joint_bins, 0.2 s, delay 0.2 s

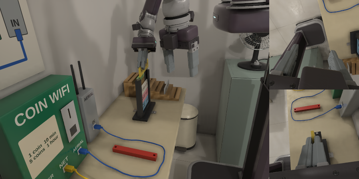R joints -32 54 23 81 90 32 39, 425 178 242, 0 62 -78, 100 -1 0, 5. L joints 43 21 31 118 1 20 17, 246 360 294, -11 -12 -99, 88 -48 -4, 68. Torso joints 933. Camera 200 915 483, 31 -86 -41, -95 -30 -7

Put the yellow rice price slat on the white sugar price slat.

130 133 125 124 123 129 131 0 128 128 128 128 128 128 128 184 128
